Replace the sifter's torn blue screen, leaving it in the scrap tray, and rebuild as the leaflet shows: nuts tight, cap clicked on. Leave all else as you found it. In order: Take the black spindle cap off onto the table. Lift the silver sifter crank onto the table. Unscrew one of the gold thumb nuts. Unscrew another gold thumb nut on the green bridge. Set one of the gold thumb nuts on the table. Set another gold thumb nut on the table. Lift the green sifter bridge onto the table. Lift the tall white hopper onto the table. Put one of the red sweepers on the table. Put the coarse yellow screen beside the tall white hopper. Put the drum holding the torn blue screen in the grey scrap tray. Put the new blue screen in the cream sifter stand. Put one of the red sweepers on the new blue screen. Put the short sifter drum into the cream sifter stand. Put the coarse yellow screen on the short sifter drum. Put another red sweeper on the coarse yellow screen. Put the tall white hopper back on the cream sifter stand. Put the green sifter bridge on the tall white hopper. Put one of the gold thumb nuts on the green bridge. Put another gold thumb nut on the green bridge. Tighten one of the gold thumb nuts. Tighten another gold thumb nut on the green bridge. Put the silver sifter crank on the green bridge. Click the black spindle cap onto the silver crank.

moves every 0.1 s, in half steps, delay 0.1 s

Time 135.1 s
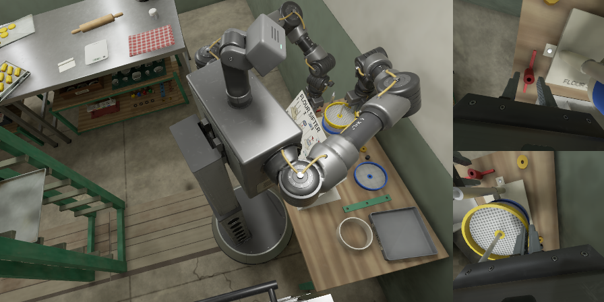C560 R602753422500600501597500523005e592658365 L565781450500600500523500403035e529674482

R496406496 L477412546
R496404498 L473412560
R496416494498500500500 L471428562
R499434490 L474452556e464460529
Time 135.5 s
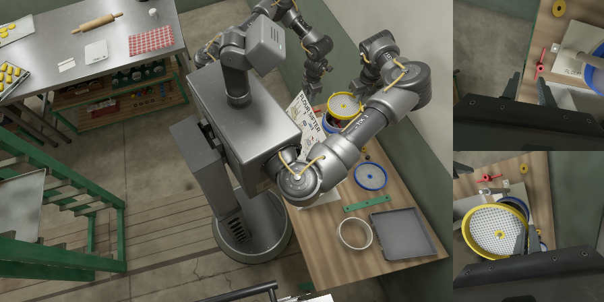C560 R602734422500600501597500523005e592647362 L561765459501600500523500403035e522661490

R508458471 L483476535
R517480440500496500500 L491492517
R525498410500494500500
R525508388500492502500e549494410
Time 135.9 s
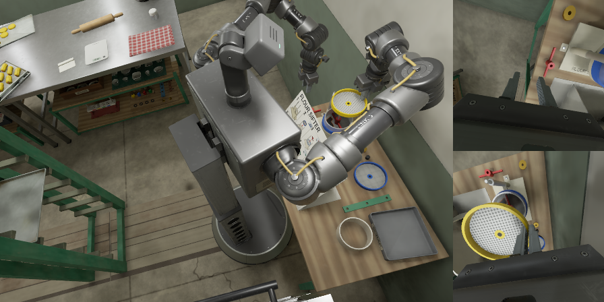C560 R604727415501600500597499524005e594640357 L558760466500600500523500403035e515655495

R519514380500490502500
R511518379498488502500
R505522381498486500500
R501526382498484500500 L496500500500502500500
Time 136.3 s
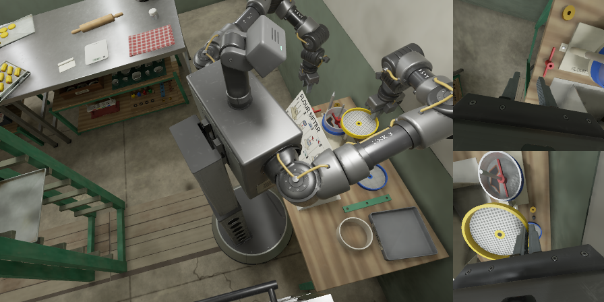C560 R609729392500600500595500531005e604639336 L558760465500600500523500403035e515655495

R497528382500484500500e524514402
R491530382500484500500e518514402
R487532383500484500500e513516405
R483534383498482502500e509522405
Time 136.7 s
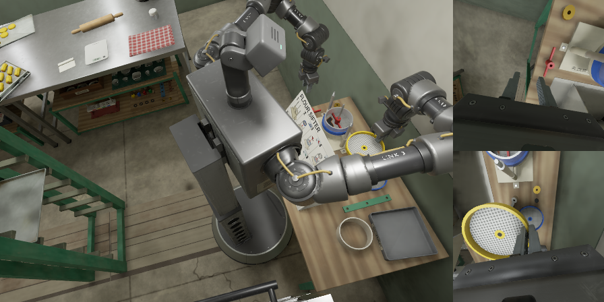C560 R609735370501600501591499541005e609640315 L558760465500600500522500402035e515655495

R481534385498482502500e503524409
R477536387498482500500e499528408
R475540390500482500500e493530410
R473544388500484500500
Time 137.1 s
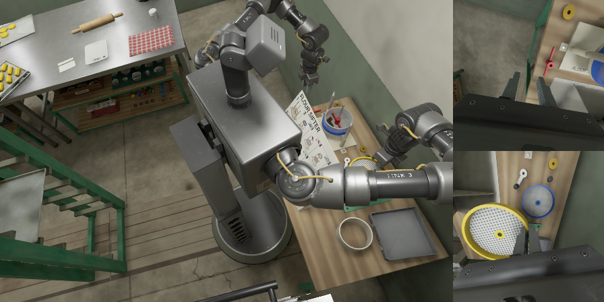C560 R605742347500600500585500552005e610644294 L558760465500600500522500402035e515655495

R472548392500484500500 L498500498
R468552394498486500500
R464558398498486500500
R464562402498486500500e471562416
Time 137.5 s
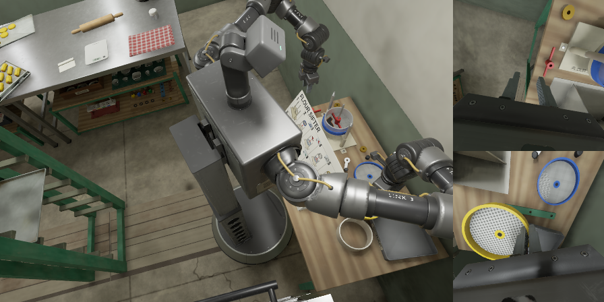C560 R600751326500600500579500561005e606651274 L558760465500600500522500402035e515655495

R465570412500488500500e468566422
R468578422500490500500e465570433
R475578442500494500500e472568456
R485566465500496500500e486548481
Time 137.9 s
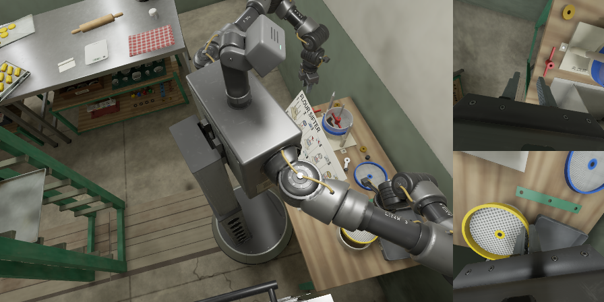C560 R594766310500600500574500567005e599664257 L558760465500600500522500402035e516655495

R491548487
R496528498
R496514502
hold
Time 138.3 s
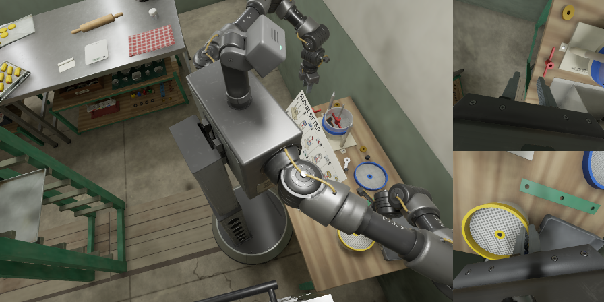C560 R593774306500600500573500568005e597671254 L558760465500600500522500402035e516655495

hold
hold
hold
R498502500500500500518
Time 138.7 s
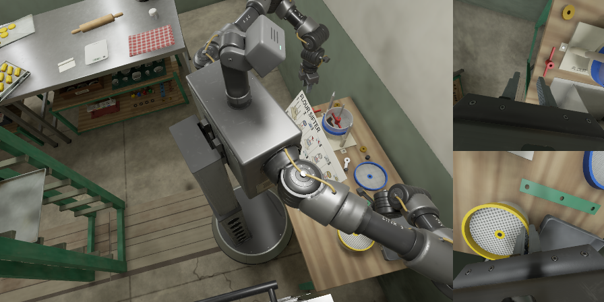C560 R593774307500600500573500568005e597671254 L558760465500600500522500402035e516655495

hold
hold
hold
R496498500
R496476500
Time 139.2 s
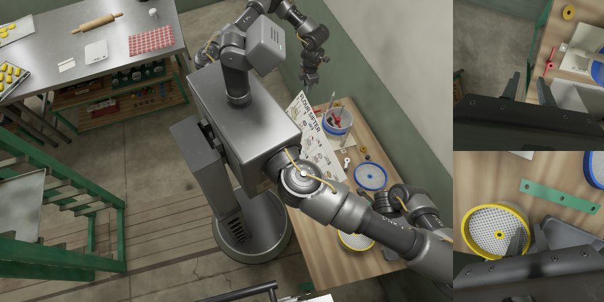C560 R593775307500600500573500568023e597671254 L558760465500600500522500402035e516655495

R496448502500500498504
R495420510500504498500
R492402525500506500500
R487398545498510500500
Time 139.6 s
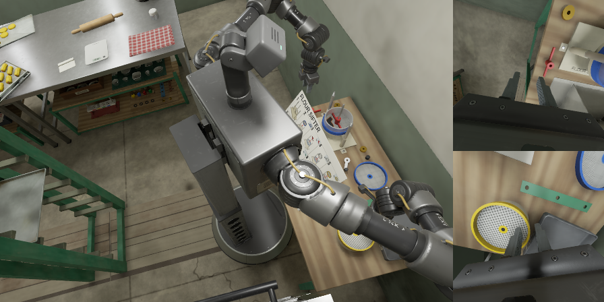C560 R593766307500600501574499567027e596667253 L558760465500600500522500402035e516655495

R485404565498512500500e542438575
R482420584498512500500e550428604
R479432594500514502500e545420619
R476444602500516502500e540430629
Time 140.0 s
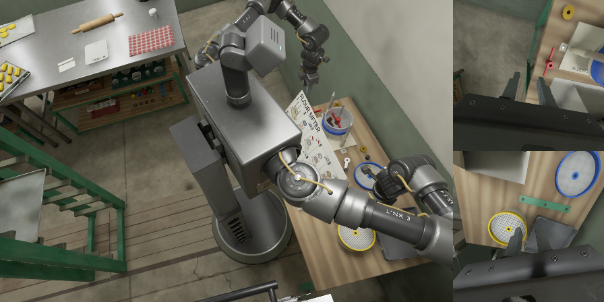C560 R591747318501600500579499562027e602655263 L558760465500600500522500402035e516655495

R474454606500516500500e532446634
R472466610500516500500e525462636
R473474614500518500500
R473482614500518502500
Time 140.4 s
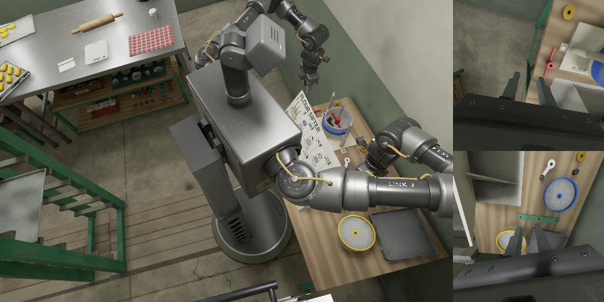C560 R586737339501600500585499553027e608643289 L558760465500600500522500402035e516655495

R473486616500518502500
R473490616500518500500
R473494616500518500500e485496622
R471498615502518500500e481500612
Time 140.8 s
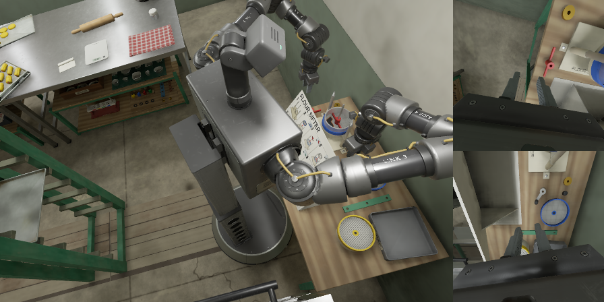C560 R582734362500600500591500542027e609639314 L558760465500600500522500402035e516655495

R471502617502516500500e476506608
R473506614502514500500e472514604
R475508614500514500500
R475512614502512500500
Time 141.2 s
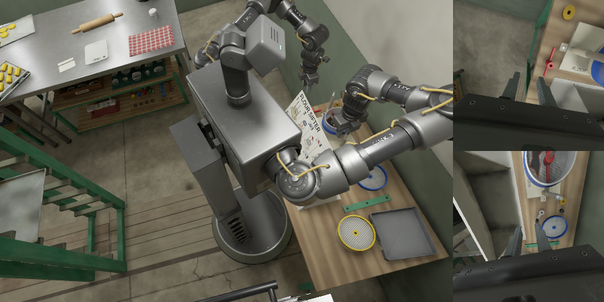C560 R577734385500600500595500532027e604639337 L558760465500600500522500402035e516655495

R473516610502512498500
R476518600502508498500
R480520584500506500500
R488530555502504500500
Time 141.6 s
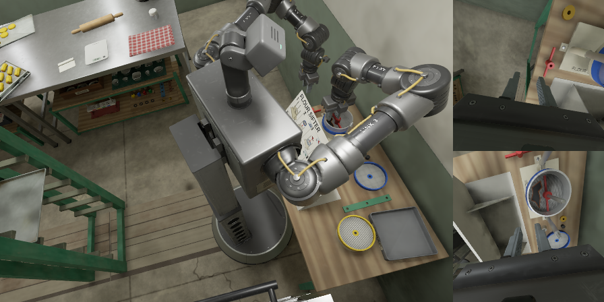C560 R572737407500600500597500524027e595643356 L558760465500600500522500402035e516655495

R494546529e484534531
R496570506
R498586498
R498596496
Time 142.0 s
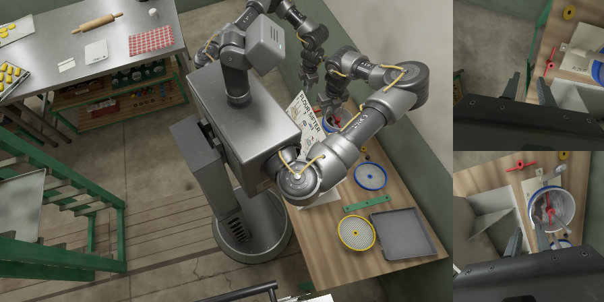C560 R571745415500600500598500522027e591649363 L558760465500600500522500402035e516655495

R498594498
R498580498
R498562498
R498538498
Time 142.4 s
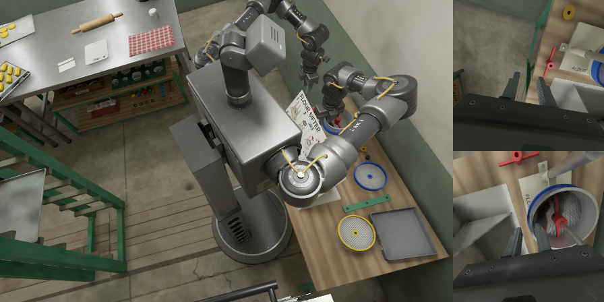C560 R571763415500600500597500522027e591663365 L558760465500600500522500402035e516655495

R498520496
hold
R496502498
hold
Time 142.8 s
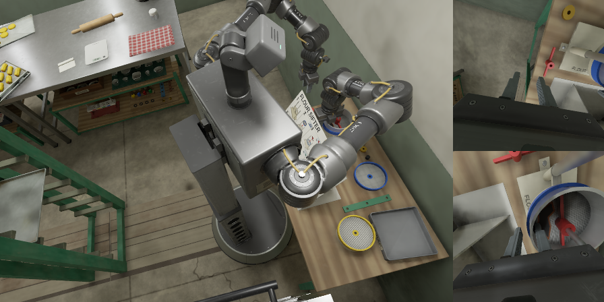C560 R571768415500600500597500522027e591667366 L558760465500600500522500402035e516655495

hold
hold
R500500498500500500474
R502500500
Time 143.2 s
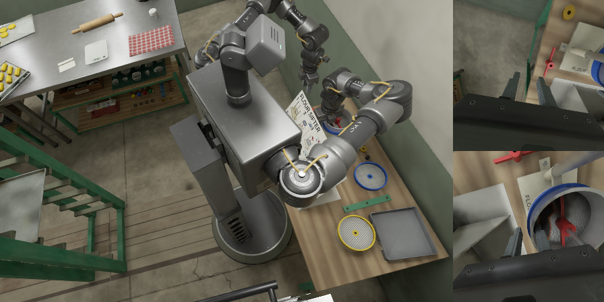C560 R571768415500600500597500522027e591667366 L558760465500600500522500402035e516655495

hold
R500502498
R498502498
hold
hold
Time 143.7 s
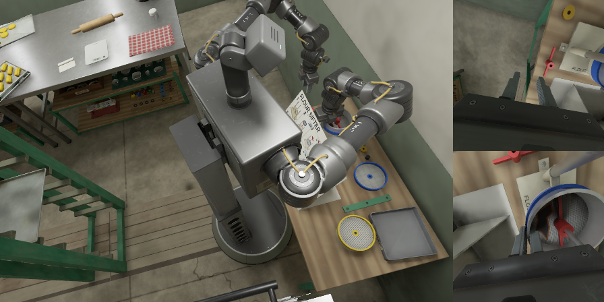C560 R571768415500600500597500522008e591667366 L558760465500600500522500402035e516655495

R498498498
R498478498
R498452498
R498424498
R498410498
